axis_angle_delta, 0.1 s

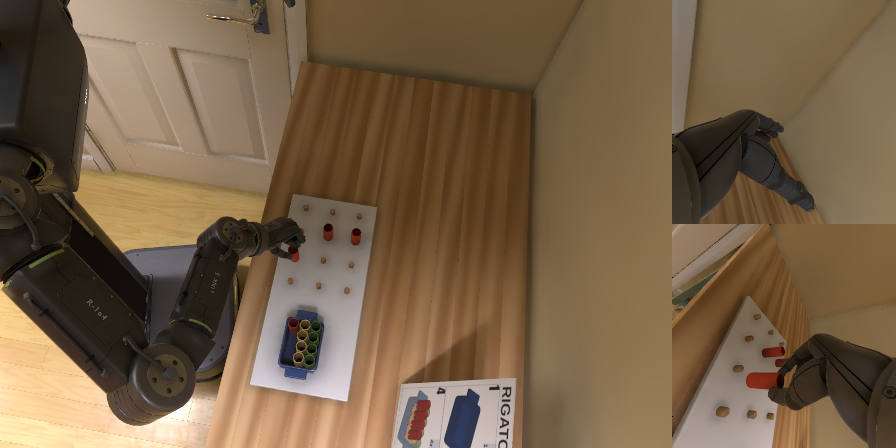R 450 -128 100, 40 -26 -88, 61 79 4, 8, tips 13 23 104, 13 52 105, 6 36 60, -9 34 54, -18 33 48. L 506 137 530, 74 -57 -34, -54 -82 19, 81, tips 13 10 103, 18 -89 104, 3 -89 105, -11 -90 102, -24 -88 86. Camera 476 -567 1165, 6 42 -91, 100 -9 2

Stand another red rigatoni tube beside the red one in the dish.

right position: -0.9 -6.9 2.4; rotation: 0.98 -0.22 0.01 3.3; gripper: 0.0; thumb: 0.1 1.2 -0.3; index: 0.2 -1.1 -0.3; middle: 0.0 0.0 -0.3; ring: 0.1 0.0 -0.2; little: 0.1 0.0 -0.2
left position: 0.0 0.0 0.0; rotation: 0.76 -0.55 0.36 0.1
